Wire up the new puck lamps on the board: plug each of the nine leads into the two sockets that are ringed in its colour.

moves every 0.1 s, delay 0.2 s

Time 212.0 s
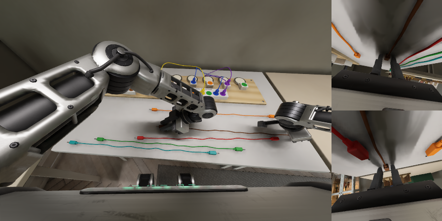C555 R636615295571570495507500600017e625532248 L492615306429571504495500400017e470538301 E499555

hold
R500500500500500500483 L500501500500500500483
hold
hold
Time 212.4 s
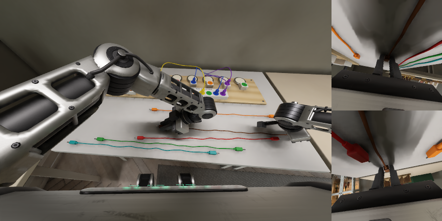C555 R636615295571570495507500600012e625532248 L492615306429570504494500400012e470538301 E499555

hold
R496485501 L501486501
R490469503500500501500 L501470502500500499500
R480458506501501502500 L499458504501499498500
R470453508502503503500 L496454507502497496500
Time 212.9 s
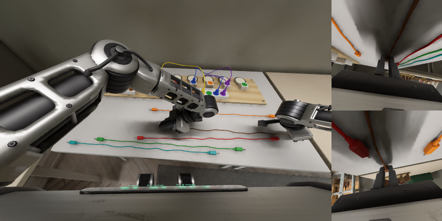C555 R634609296570571496506500600012e626531245 L492609306430571504494500400012e468534302 E499555

R462454512503505507500 L493454510504494493500e474464507
R457457515505506511500 L490457512505492490500e470457504
R453461516505508514500 L487461515505490486500e463455501
R450464517505510517500 L484465516505489484500
